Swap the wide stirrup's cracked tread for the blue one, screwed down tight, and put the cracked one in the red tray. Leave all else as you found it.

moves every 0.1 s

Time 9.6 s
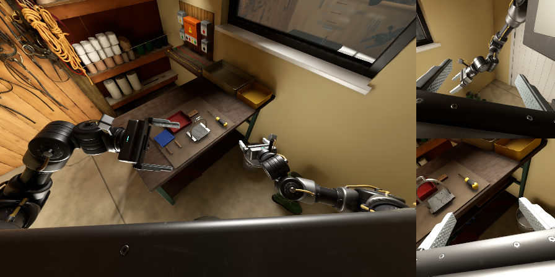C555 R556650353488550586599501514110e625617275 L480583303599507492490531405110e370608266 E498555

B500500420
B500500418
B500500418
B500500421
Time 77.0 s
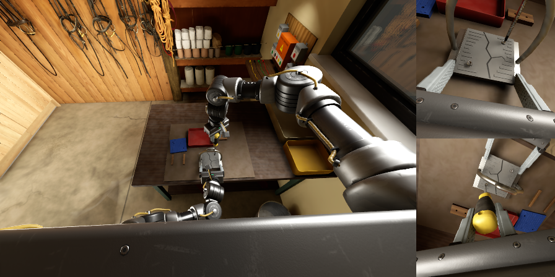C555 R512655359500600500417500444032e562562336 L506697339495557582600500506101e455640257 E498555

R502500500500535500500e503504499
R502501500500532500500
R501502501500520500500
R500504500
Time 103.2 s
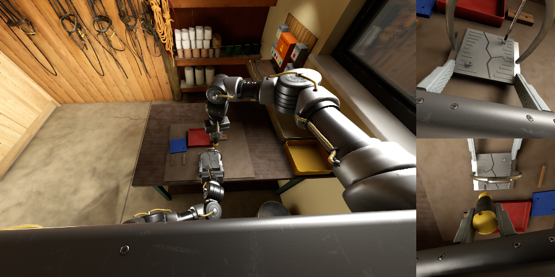C555 R512654360500600500403500475032e562564336 L506697339495557582600500506101e455640257 E498555

R500501500
R500503500
R500505499
R499506499500496500500
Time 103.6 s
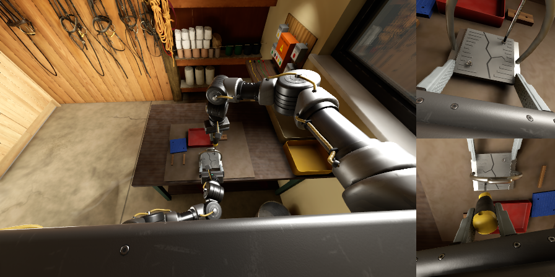C555 R512655360500600500403500475032e562565336 L506697339495557582600500506101e455640257 E498555

R498505499500476500500
R497505498500455500500e494491501
R498505497500444500500e494487502
R499504496500441500500e495487502
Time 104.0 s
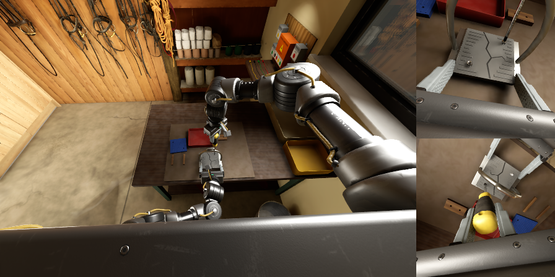C555 R511656359500600500439500421032e560561337 L506697339495557582600500506101e455640257 E498555

R499504496500441500500e495488501
R500504496500441500500e495489501
R500504496500442499500e493488500
R501504496500442499500e491485500
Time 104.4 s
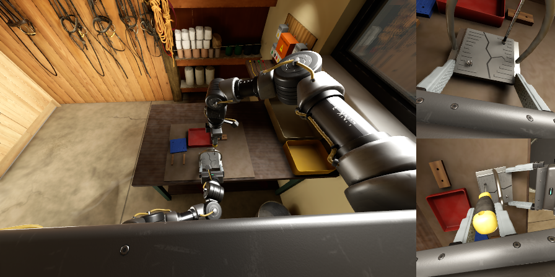C555 R510656357500600500521500402032e559555337 L506697339495557582600500506101e455640257 E498555

R502504497500441499500
R503504497500441499500
R503504497500442499500e495493500
R504504498500442500500e500497501
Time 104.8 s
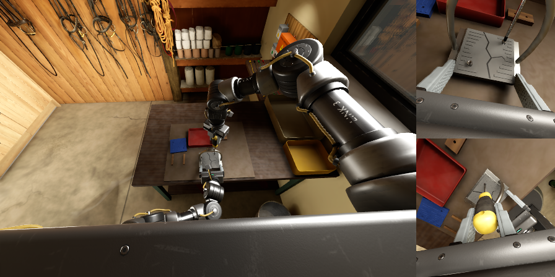C555 R511655356500600500588500453032e557549337 L506697339495557582600500506101e455640258 E498555

R504504499500442500500e501499500
R504504500500441500500e502502500
R504504500501441499500e502503500
R503504501501442500500e503503500
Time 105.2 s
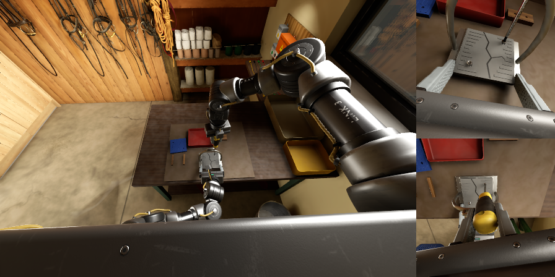C555 R513655356500600500593500537032e557548337 L506697339495557582600500506101e455640257 E498555

R503504502500442500500e501503499
R503504503500442500500e502504499
R502504503500441500500e501503501
R502504503500441500500e500502501
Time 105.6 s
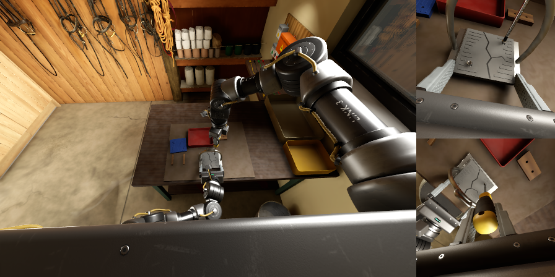C555 R514655357500600500532500595032e558548337 L506697339495557582600500506101e455640257 E498555

R501505503500442500500e498502500
R500505504500442500500e500507501
R500505504500442500500e500507500
R500504504500446500500e498503501
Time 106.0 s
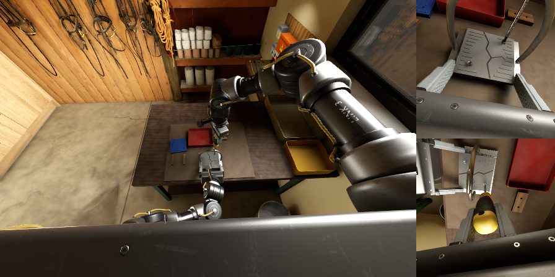C555 R514656359500600500450500586032e558549337 L506697339495557582600500506101e455640257 E498555

R500504503500465500500
R501504501500487500500
hold
hold
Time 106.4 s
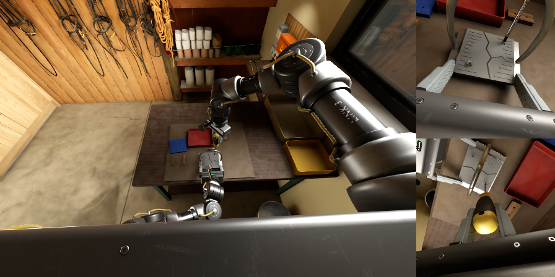C555 R514656359499600500433500574032e558549337 L506697339495557582600500506101e455640257 E498555

R500500500
R500496500500504499500
R501495499500524499500
R502497496500547500500
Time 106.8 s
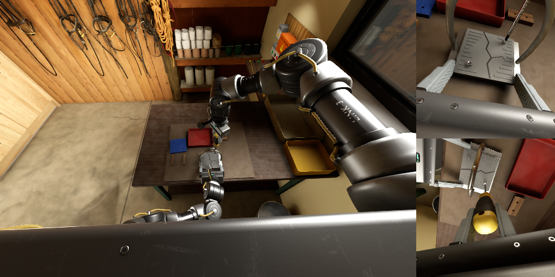C555 R514655358500600500454500589032e559549337 L506697339495557582600500505101e455640257 E498555

R502499495500557500500
R501500496500559500500
R499500496500559500500
R498500495500559500500
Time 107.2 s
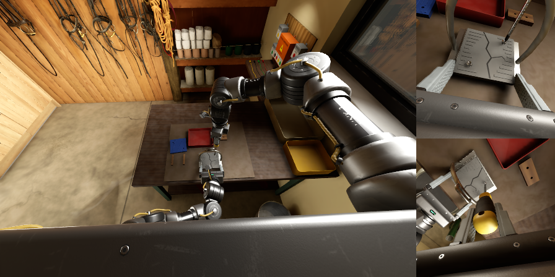C555 R514655356500600500539500592032e563555337 L506697339495557582600500506101e455640257 E498555

R497499496500559500500
R496500496500560500500
R496500497500559500500
R496500498500560500500e497504500
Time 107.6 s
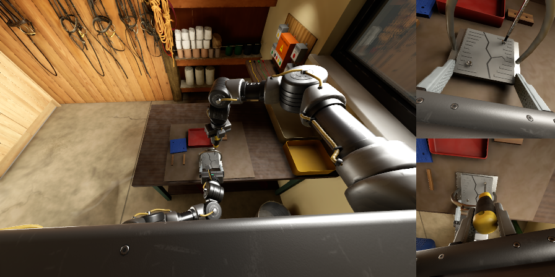C555 R513655355500600500596500528032e565562336 L506697339495557582600500506101e455640257 E498555

R496500500500560500500e494499501
R495499500500560500500e495500500
R495499501500559500500e494500500
R496500502500559500500e494500500
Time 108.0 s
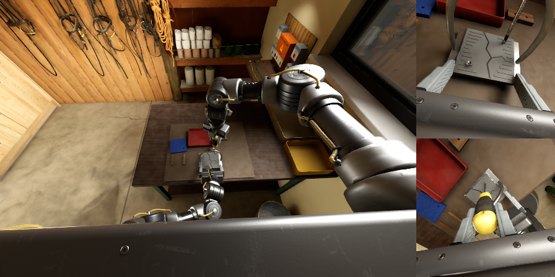C555 R511654355500600500582500442032e563562336 L506697339495557582600500506101e455640257 E498555

R497500503500559500500e495499500
R498500504500559500500e496500500
R499500505500559500500e496500500
R499499504500555500500e499504499
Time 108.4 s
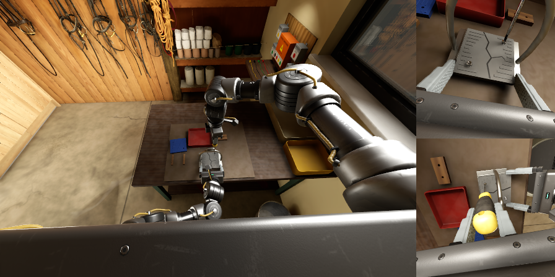C555 R510654357500600500508500400032e561562336 L506697339495557582600500506101e455640257 E498555

R499499502500534500500e500504499
R500500500500513500500
R500500500500502500500
hold
hold
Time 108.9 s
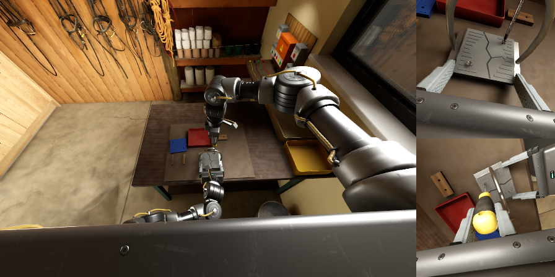C555 R510654358500600500487500401032e561563336 L506697339495557582600500506101e455640257 E498555

R500501500
R500503500
R501505499
R501506499500496500500
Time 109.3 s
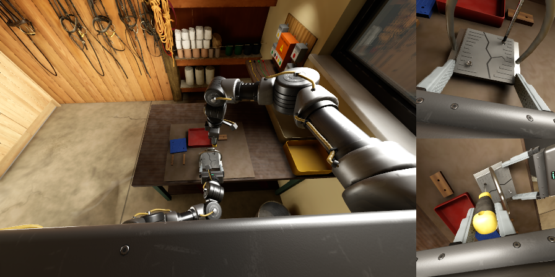C555 R510655358500600500487500401032e561564336 L506697339495557582600500506101e455640257 E498555

R500505498500476500500
R501505497500454500500
R502505496500443500500e498487502
R503505497500441500500e498485502
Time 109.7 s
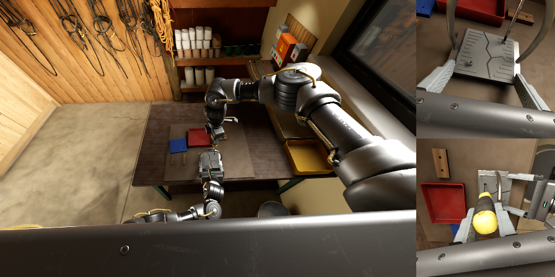C555 R510655357500600501542501409032e561560337 L506697339495557582600500506101e455640258 E498555

R504505497500441500500e497487502
R504506498500442499500e496488500
R505506499500441499500e496489500
R505506499500441500500e496488501
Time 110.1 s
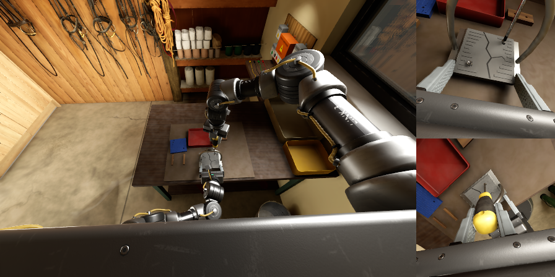C555 R512656356500600500597500474032e560553338 L506697339495557582600500506101e455640258 E498555

R505506500500441500500e494486500
R504506501500442499500e492491499
R504505502500441499500e497498500
R504505503500441500500e502503500
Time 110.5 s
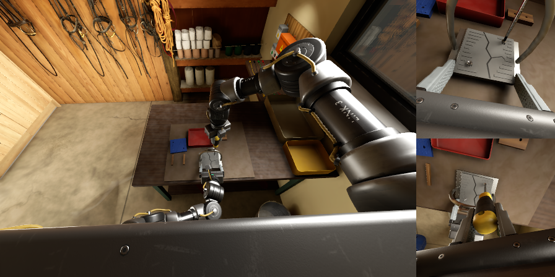C555 R513655356500600500582500557032e558548338 L506697339495557582600500506101e455640258 E498555

R504505503500441500500e503504500
R503505504500441500500e500503501
R502505504500441500500e499503500
R501505504500441500500e499504500
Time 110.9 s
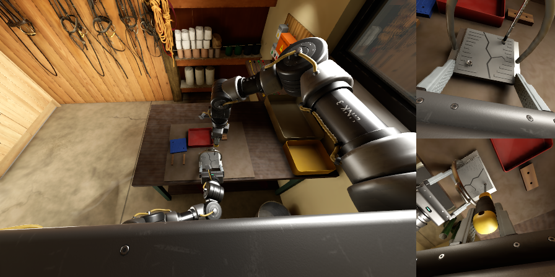C555 R514655358499600500509500600032e559548338 L506697339495557582600500506101e455640258 E498555

R500505504501441499500e498506501
R500505504500446500500e496502500
R501505503500466500500e496500500
R501505501500487500500 Le499501499
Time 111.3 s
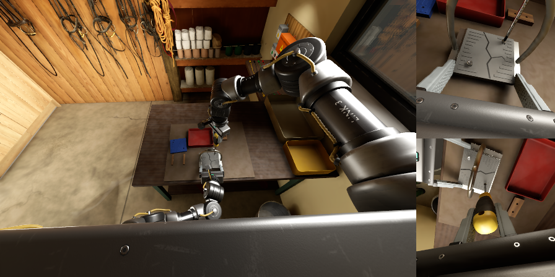C555 R514656359499600499441500581032e558548337 L506697339495557582600500506101e455640257 E498555

hold
hold
L500500501500500500510
R500503500
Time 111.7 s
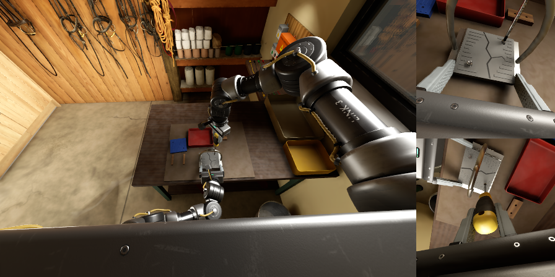C555 R514655359499600499439500579032e558548337 L506697339495557582600500505101e455640257 E498555

R500500500
R500496500
R501491500502500501500
R503489501504501504500
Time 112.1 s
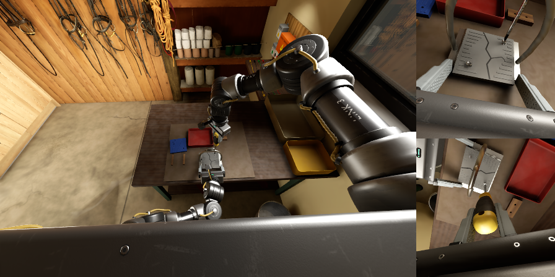C555 R514654359499600501439499579032e559546337 L506697339495557582600500505110e455640257 E498555

R506493502506502508500
R509498503507502512500
R510503504508502517500e559516498 L501499498
R512506505508502520500e567525492 L500497495
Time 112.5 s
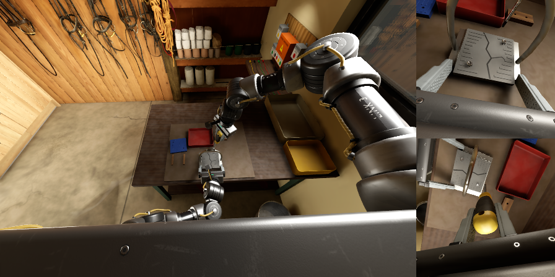C555 R517652360482598511443481580032e577547337 L506697339496557582600500505110e455640257 E498555

R513507504507502521500 L498494491500501500500
R512506503506501521500 L494490487500502500500
R511507503505502521500 L484487485500504500500
R511507504505505521500 L475486486500507500500
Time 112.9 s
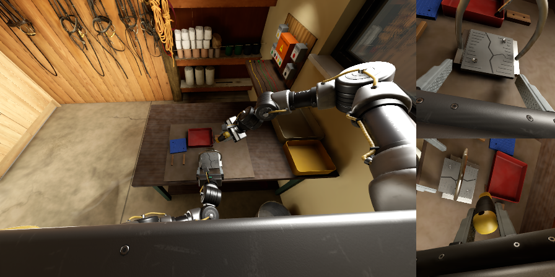C555 R522656362454586521455457579032e602559330 L502693334498557582600500502110e447642254 E498555

R511508504504509521500 L467485489500509500500
R511509504504512521500 L461484490500511500500
R512510504503515522500 L459484490501512500500
R513511503502518523500e524538471 L458484490501512500500
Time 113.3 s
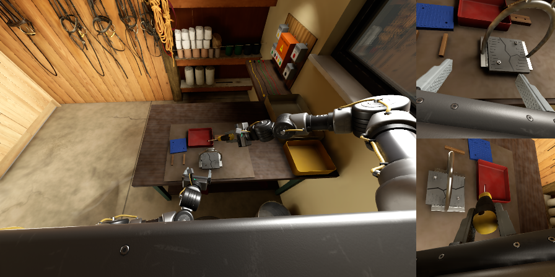C555 R527660364434567535485444581032e618575318 L487686328511557581599500486110e420641252 E498555

R514514500501520522500e517540471 L459484491500512499500
R515517496501521522500e512544468 L459484491500512499500
R516520493501522522500 L463486492501511500500
R517523490500523521500 L468488492500509500500
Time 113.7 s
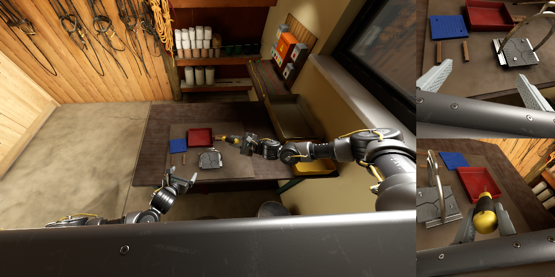C555 R534666363431544557529445578032e624592305 L470679324525557578595500470110e392631252 E498555

R518524488500523521500 L478491495500507500500
R517523487500523521500 L486495497500504500500
R515521484500524520500 L494498498500502500500
R512519482500524518500
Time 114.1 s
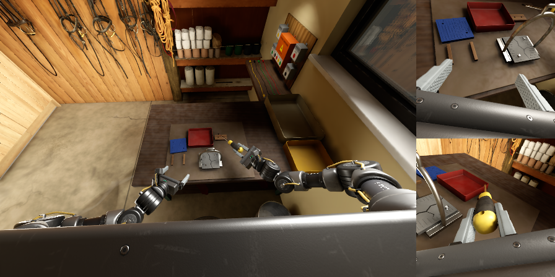C555 R542676358444526579568460562032e620612289 L463677323530557576593500463110e381624252 E498555

R511518480499525517500
R509517478499525517500
R509517477500524517500
R509516477501524516500
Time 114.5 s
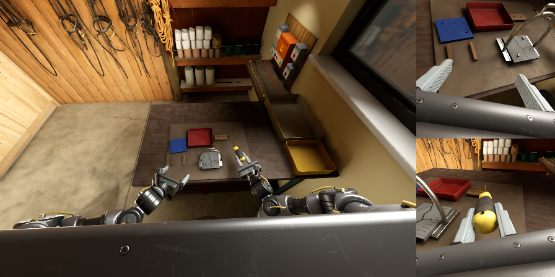C555 R547683349470516594593481532032e609629273 L463677323530557576593500463110e382624252 E498555

R507518479501521514500e459531459
R505521483502517512500e457527459
R504523488502512508500e460520468
R502523492501507505500
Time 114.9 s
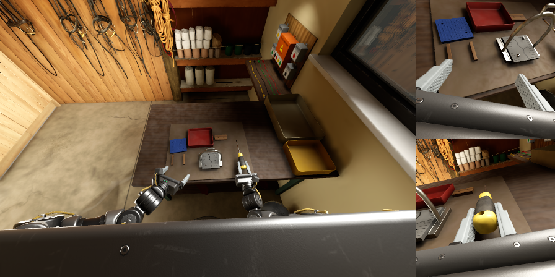C555 R551691343493510599600498507032e592639258 L463677323530557576593500463110e382624253 E498555

R500519496
R500514498 L500500501
R500508500
R499504500
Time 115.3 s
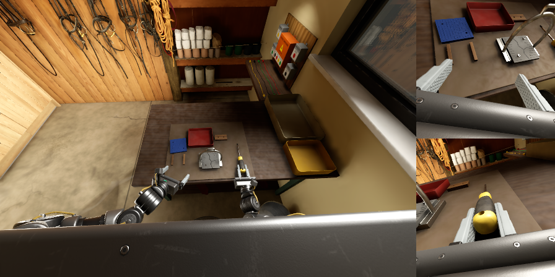C555 R551698341495510599600500505032e585641255 L463677323530557576593500463110e382624252 E498555

hold
hold
hold
hold
R500501500500500500524
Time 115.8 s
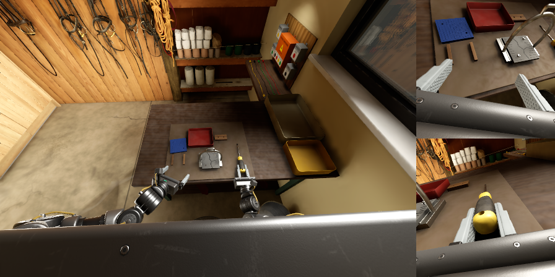C555 R551698341495510599600500505032e584642255 L463677323530557576593500463110e382624253 E498555

hold
hold
hold
R500499500
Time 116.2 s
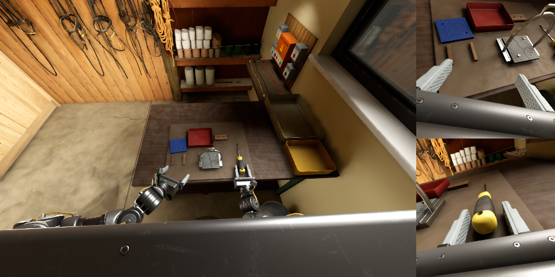C555 R551698341495510599600500505056e583642255 L463677323530557576593500463110e382624253 E498555

R500498497
R500497493
R501494487
R500489482e516498484
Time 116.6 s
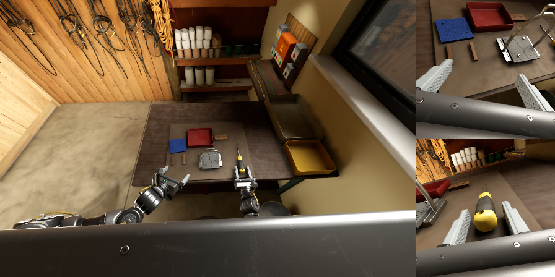C555 R551697338495510599600500505056e586641253 L463677323530557576593500463110e382624252 E498555

R496483480499499500500e522496485
R492478482497498499500e526494493
R484478486494496499500e525492501
R475480491491494498500
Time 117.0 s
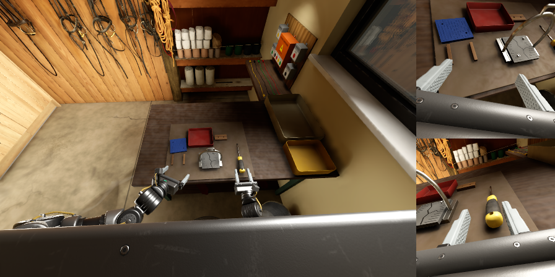C555 R547688331493516599600499508056e596639250 L463676323530557576593500463110e381624253 E498555

R465486496489492498500
R459494499488491497500
R455502501488491497500
R453507503488491498500
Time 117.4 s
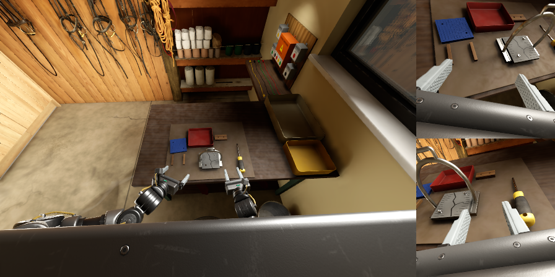C555 R530685330482533593598497520056e597638254 L463677323530557576593500463110e382624253 E498555

R451509504487491498500
R453508505487491498500e481502523
R457506505488493498500
R463505505489494498500
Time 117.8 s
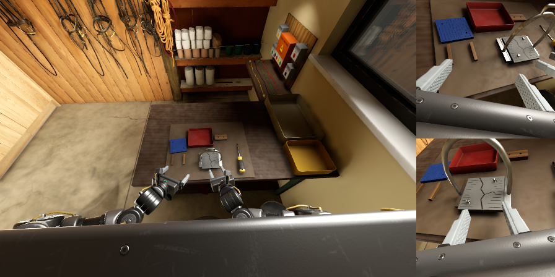C555 R510689331473550582595499532056e589639262 L463677323530557576593500463110e382624252 E498555

R473503504492496498500
R485501503495497499500
R493501501
hold
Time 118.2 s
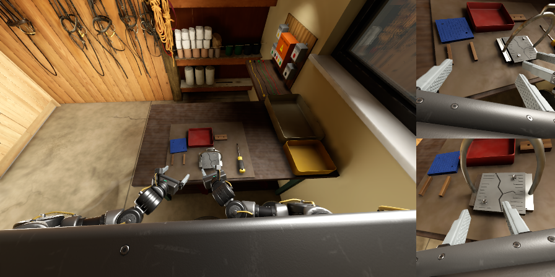C555 R502690333470557577593500536056e584639266 L463676323530557576593500463110e382624253 E498555

hold
hold
R498501504500500500465
R496504509
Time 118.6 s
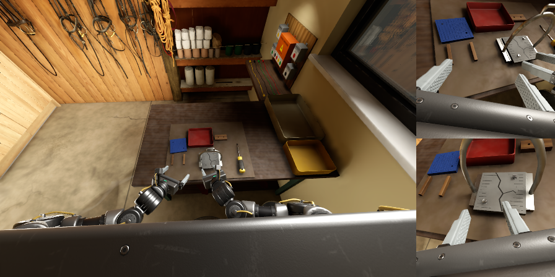C555 R502690333470557576593500536056e584639267 L463676323530557576593500463110e382624253 E498555

R494506515
R493507517
R494506514
R496504510
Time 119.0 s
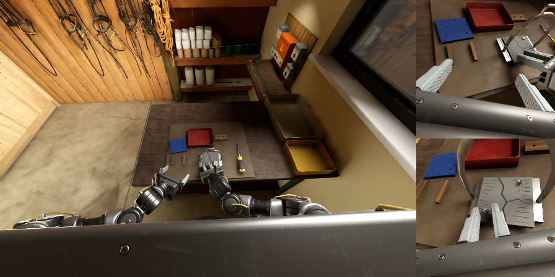C555 R499693340470557577593500536021e580639270 L463677323530557576593500463110e382624252 E498555

R498502506
R498501503
hold
hold
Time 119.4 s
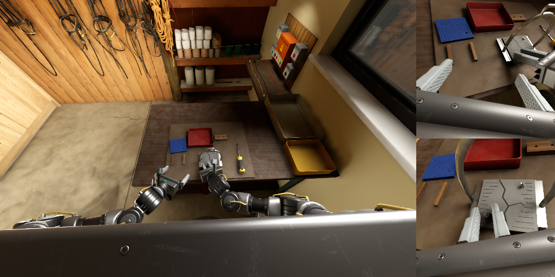C555 R498693342470557576593500536021e579639271 L463676323530557576593500463110e382624252 E498555

R500500500
hold
R501500500500500500479
hold
R500500500
hold
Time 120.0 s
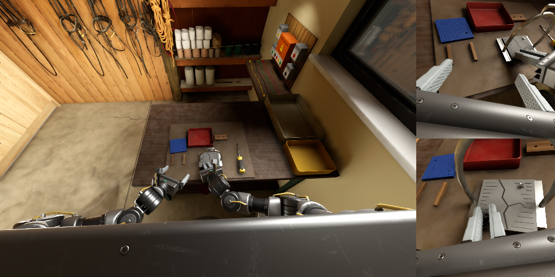C555 R498694342470557576593500536009e579639271 L463676323530557576593500463110e382624253 E498555

hold
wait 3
R500497500
R500495500
R500492500
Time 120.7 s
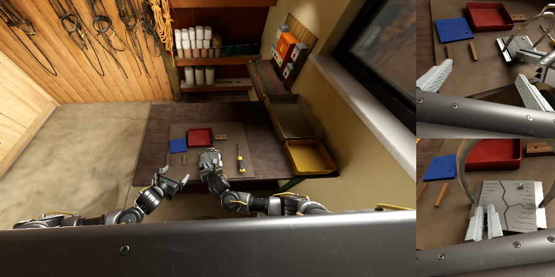C555 R498692342470557576593500536008e579639272 L463676323530557576593500463110e382624253 E498555

R500490500
R500491500
R500494500
hold
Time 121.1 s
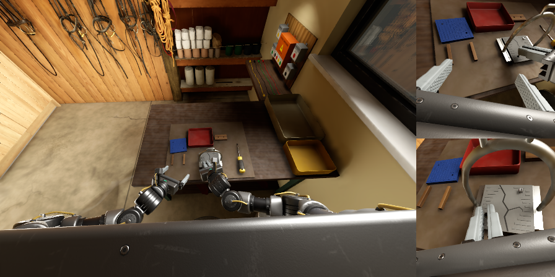C555 R498689342470557576593500536008e580638272 L463676323530557576593500463110e382624253 E498555

hold
hold
R505497500500499499500
R512493499501497499500
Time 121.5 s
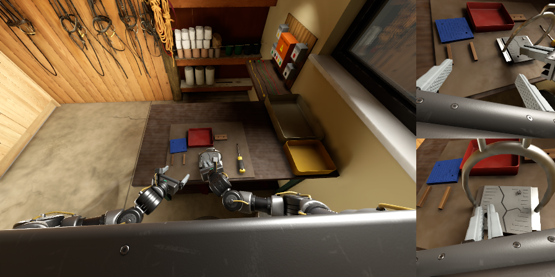C555 R500688342470557576593499537008e581638272 L463676323530557576593500463110e382624253 E498555

R522488497501496498500
R531483496502494497500
R538478497503493496500
R542476498503492496500
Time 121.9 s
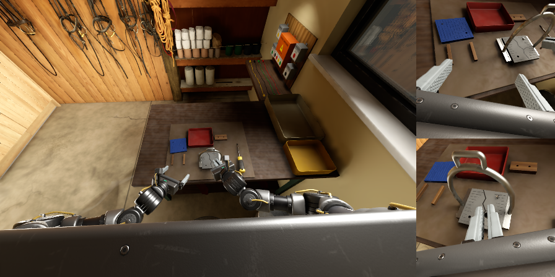C555 R513680340466556575589493546008e597634273 L463676323530557576593500463110e381624253 E498555

R539478505502491498500
R533481516501490500500
R524485529500489503500
R517489539498488505500
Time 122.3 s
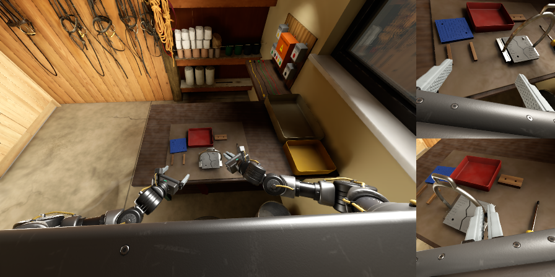C555 R526672349454555570581494558008e617621279 L463676323530557576593500463110e381624253 E498555

R513493546496489505500
R509497547494490505500
R503502546495493504500
R497509544497498502500
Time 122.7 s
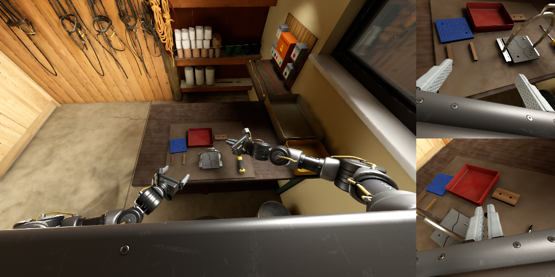C555 R529672369442556560573503568008e619610293 L463676323530557576593500463110e381624252 E498555

R489519542499504500500
R483526539500507498500
R479529537501509498500
R480529534501510497500
